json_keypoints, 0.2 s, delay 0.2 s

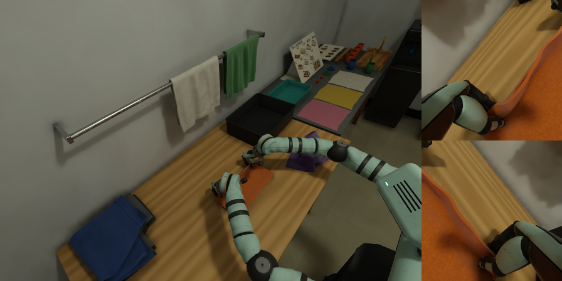R 775 -108 799, -8 -1 -100, 99 11 -8, 4, tips 14 27 105, 18 42 105, 5 44 105. L 774 116 801, -8 0 -100, -99 10 8, 3, tips 14 -28 105, 18 -44 106, 1 -42 105. Base. Camera 387 491 1644, 54 -50 -68, -73 -68 -9
{"right": {"points": [784.2, -106.8, 918.8, 762.7, -109.4, 800.1, 786.3, -106.7, 798.2], "thumb": [13.7, 26.6, 104.7], "index": [18.3, 41.8, 105.4], "middle": [5.0, 44.3, 105.4]}, "left": {"points": [783.6, 115.4, 920.6, 762.9, 117.0, 801.9, 785.4, 114.8, 800.1], "thumb": [13.5, -28.0, 104.9], "index": [18.1, -44.0, 106.1], "middle": [1.2, -42.4, 105.3]}, "base": [0.0, 0.0, 0.000]}

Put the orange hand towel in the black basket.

{"right": {"points": [768.9, -108.0, 962.3, 753.5, -110.1, 842.9, 773.7, -107.8, 842.0], "thumb": [16.3, 59.3, 89.6], "index": [14.6, 19.7, 93.3], "middle": [4.2, 33.5, 100.0]}, "left": {"points": [767.8, 116.6, 965.1, 752.6, 118.4, 845.7, 773.0, 116.4, 844.8], "thumb": [16.8, -61.4, 88.2], "index": [15.0, -19.8, 93.6], "middle": [4.8, -32.2, 99.0]}}
